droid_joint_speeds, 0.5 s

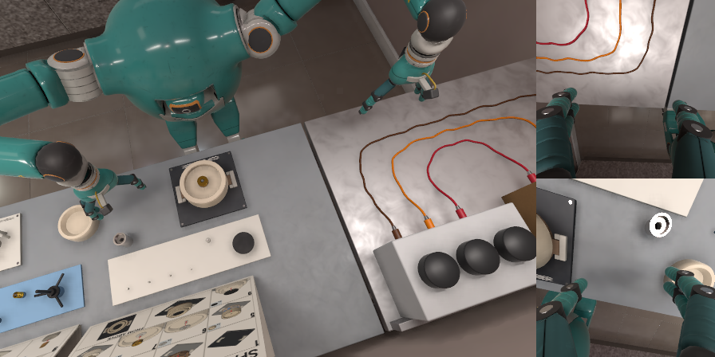R joints 137 91 -91 132 111 -86 140, 383 -232 95, 0 -1 -100, 31 -95 1, 107, tips 0 -62 146, 12 62 147, -12 62 147. L joints 57 133 -24 98 -51 92 -84, 388 483 207, 0 0 -100, 0 -100 0, 126, tips 0 75 145, 12 -74 147, -12 -74 147. Torso joints 348. Base. Camera 727 82 840, -35 8 -93, 29 96 -3

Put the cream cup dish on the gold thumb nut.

[-0.26, 0.67, -0.02, -0.15, -0.15, -0.05, -0.88, 0.15, 0.000, 0.000, 0.000, 0.000, 0.000, 0.000, 0.000, 0.000, 0.000, 0.00, 0.00, 0.00, 0.00, 0.00, 0.00, 0.00, 0.00, 0.000, 0.000, 0.000, 0.000, 0.000, 0.000, 0.000, 0.000, 0.000, 0.000, 0.000, 0.000, 0.000]
